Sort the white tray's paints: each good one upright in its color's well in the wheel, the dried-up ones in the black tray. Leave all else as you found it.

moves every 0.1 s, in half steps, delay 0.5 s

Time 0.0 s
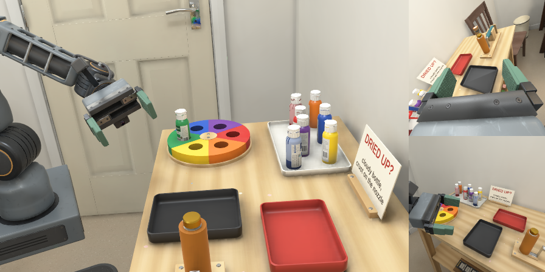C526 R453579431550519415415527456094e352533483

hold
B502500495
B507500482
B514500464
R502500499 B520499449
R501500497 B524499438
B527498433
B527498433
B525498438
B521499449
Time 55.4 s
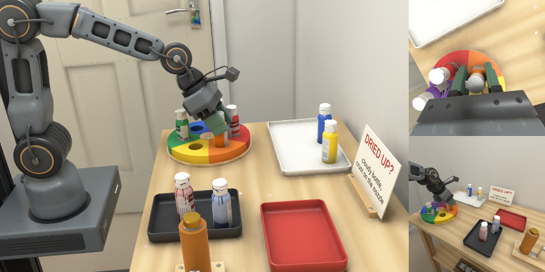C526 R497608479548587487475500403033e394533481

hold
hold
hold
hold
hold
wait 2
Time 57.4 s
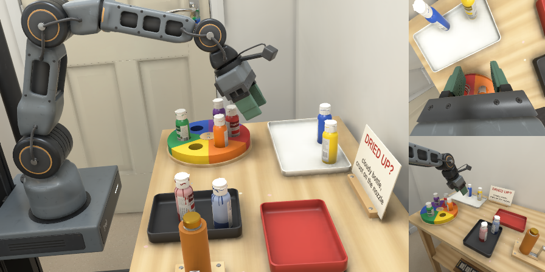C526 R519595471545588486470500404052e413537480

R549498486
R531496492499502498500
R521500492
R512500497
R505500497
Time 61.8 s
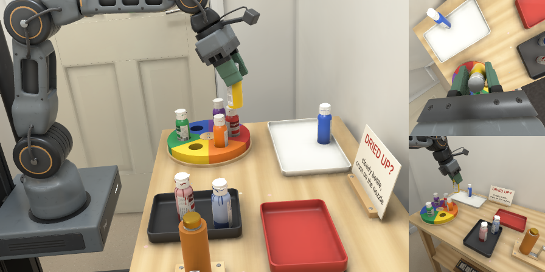C526 R505575473542590484465500406033e402534480

R484578503
R494558501
R498538501
R500524500
R500512500
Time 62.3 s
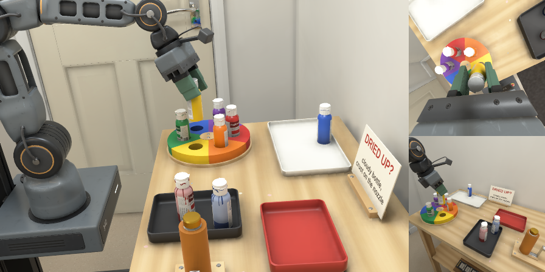C526 R483587478541590484465500406033e379533480

R500508500
hold
hold
hold
hold
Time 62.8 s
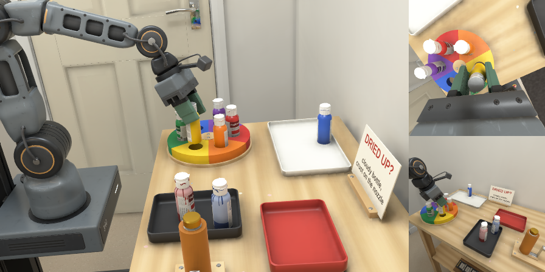C526 R482599478541590485465500406033e379533480

hold
R501504497
R501512497
R502522499
R500528500
R500530500
R500528500
R500516500
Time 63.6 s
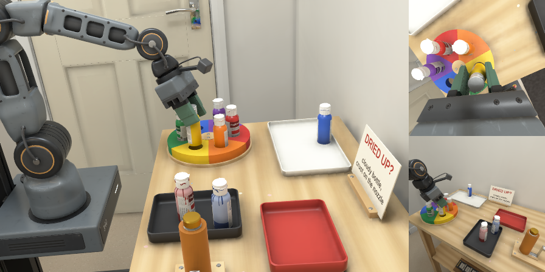C526 R482601478541590485465500406033e379533480

hold
hold
hold
R500502500500500500512
hold
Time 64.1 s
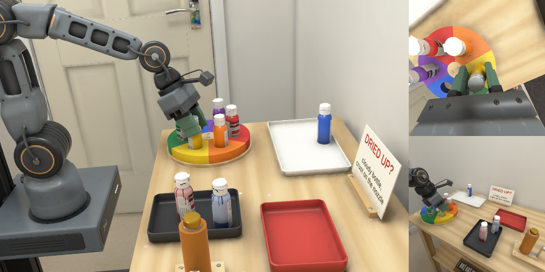C526 R482608478541590485465500406033e382533480

hold
hold
hold
hold
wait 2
R496480500
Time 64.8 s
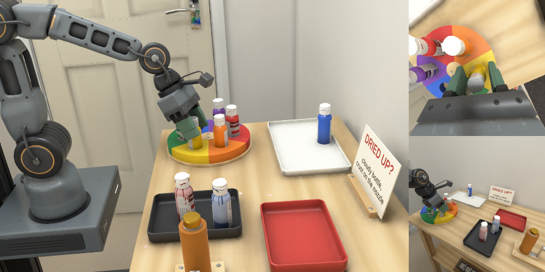C526 R482608478541590485465500406045e382533480

R494458501
R505434502500498500500
R528426502500496500500
R560442505499496498500
R588472507499496498507
R604494508499494498500
R605502507498494496500
R607506506500494496500
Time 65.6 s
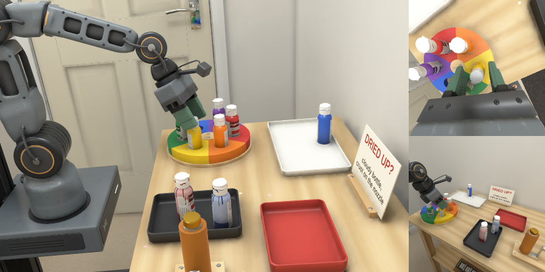C526 R482600478541590485465500406045e379533480

R605508507500494496500
R605508507498494496500
R606508509498494496500
R606508509500494496500
R603506506500496496500
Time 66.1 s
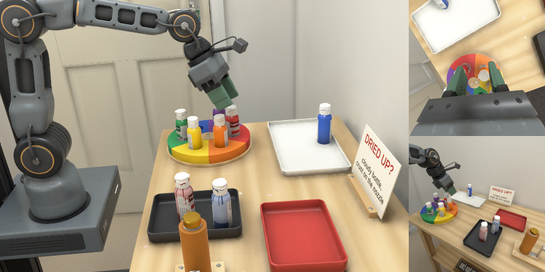C526 R504592480543589486470500405045e399533481

R600506505500496496500
R589506506498494496500
R571506506
R549504505501498497500
R532502502
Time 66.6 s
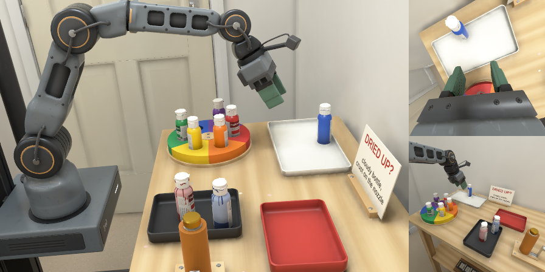C526 R533594483546588488475500403052e425542483

R520502499
R512500501
R507500501
R504500500
hold
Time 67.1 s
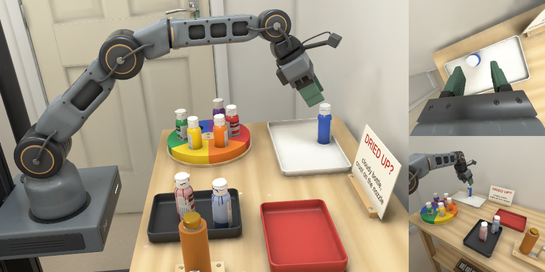C526 R554595484548587489478500402052e446559484

hold
hold
hold
R509514500
R516530501
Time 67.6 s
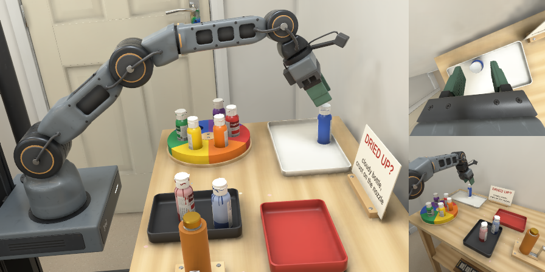C526 R557596484549587490478500402052e449563484

R518546500
R513550500
R506546499
R502538499499500498477
R500522500
R501516502500500500500
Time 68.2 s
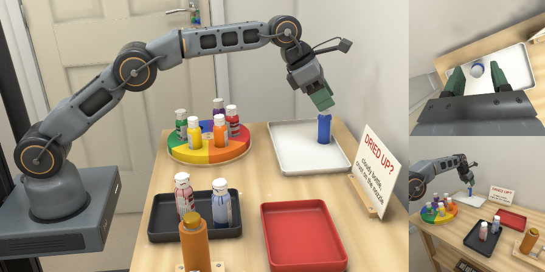C526 R560600484549587490478500402052e451565484

hold
R500502500
hold
hold
hold
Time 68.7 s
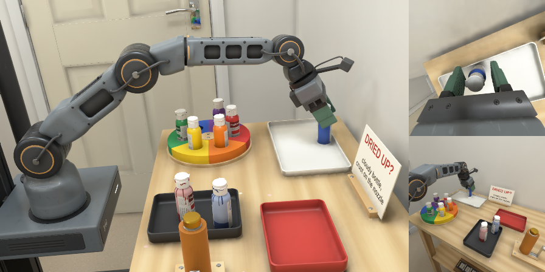C526 R561610484549586489478500402048e452566484

R500500500500500500496
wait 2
R496480500
R485460501
R460442508
R437438517
R421438520500502500500
R415446521
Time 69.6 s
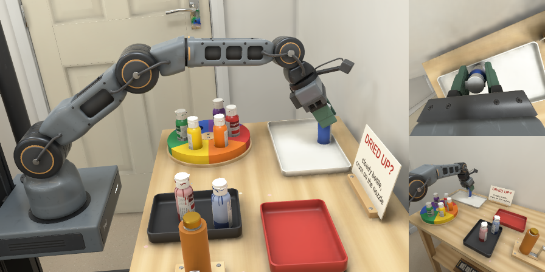C526 R561610484549587489478500402033e452567485

R412452524499502503500
R408452526499502503500
R408454526501502502500
R406454525501504502500
R407458524
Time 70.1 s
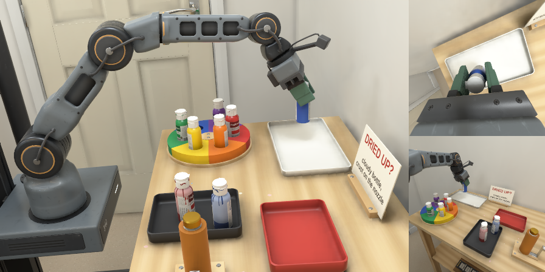C526 R546595488550586489478500403032e439552485

R406458525
R404460526500502500500
R406468527
R404486526501502502500
R402506527
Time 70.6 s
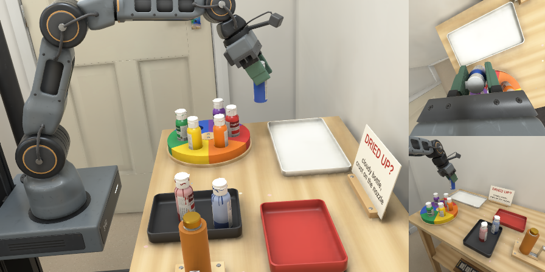C526 R522583495549586488475500403032e416538485

R417540522499504503500
R435568518
R458586514
R475584508500502500500
R488570503
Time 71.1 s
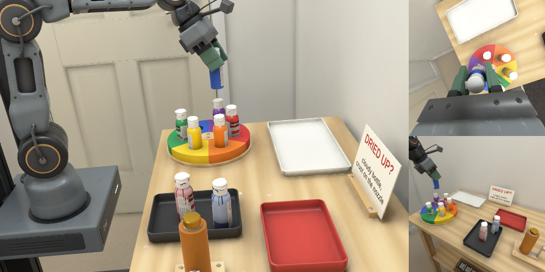C526 R495575501549586487474500403032e393533482

R496548502
R500530500
R500520500
R500512500
R500506500
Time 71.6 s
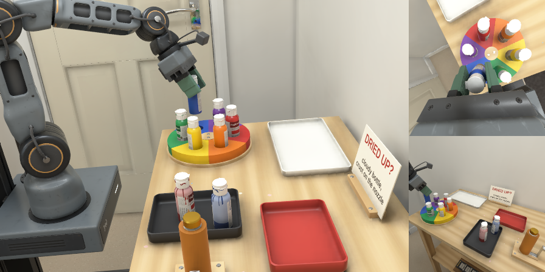C526 R482594505548587486472500404032e383533478

R500502500
hold
hold
hold
hold
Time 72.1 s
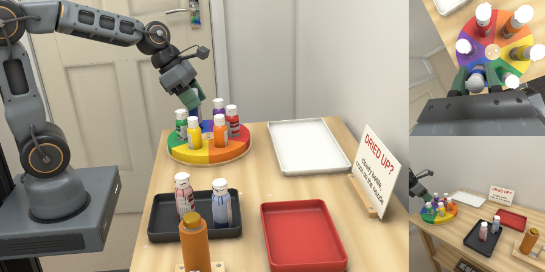C526 R482601505548587486472500404032e384532479

R500504500
R502510499
R502520499
R502528499
R500532500
R500528500
R500518500
hold
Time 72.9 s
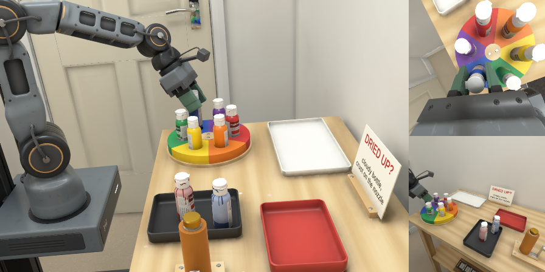C526 R482603505548587486472500404032e385532479

hold
R500500500500500500513
hold
hold
hold
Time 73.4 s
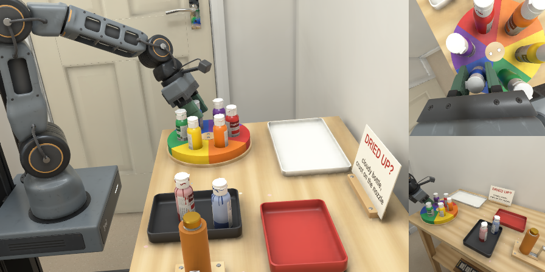C526 R482609505548587486472500404032e387532480

R500498500
R500482500
R497462499
R492436497
R485418496500500500525
R472412493
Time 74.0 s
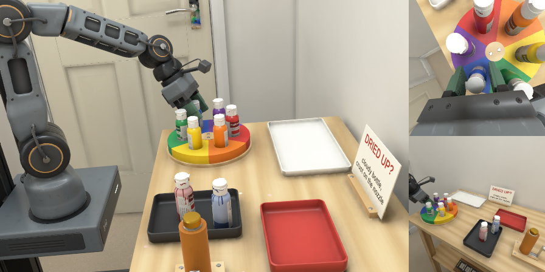C526 R482609505548587486472500404046e387532480

R460414490
R457428489
R464442489
R474460492
R482474495
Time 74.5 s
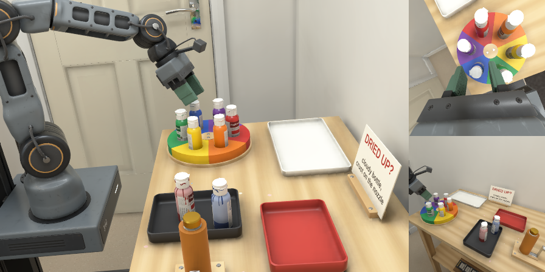C526 R480594505548586486472500404046e382533478

R492488497
hold
hold
hold
hold
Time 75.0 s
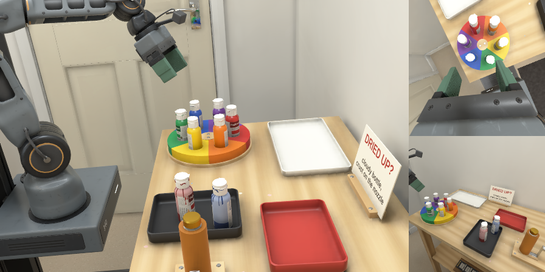C526 R471578502548586486472500404071e371535472

hold
hold
hold
hold
hold
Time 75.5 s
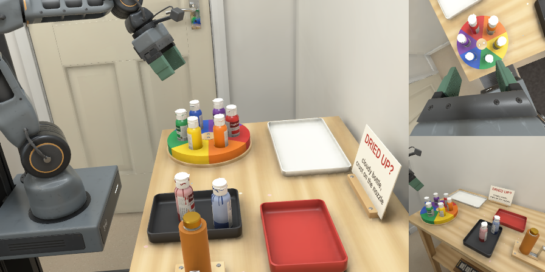C526 R470577502548586486472500404071e370535472

hold
hold
hold
hold
hold
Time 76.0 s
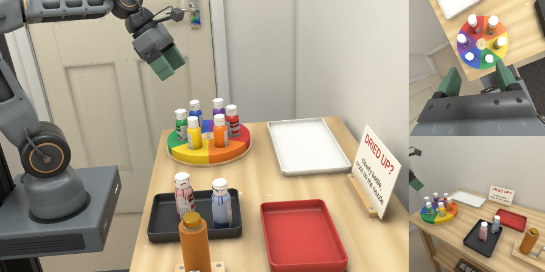C526 R470577502548586486472500404071e370535472

done
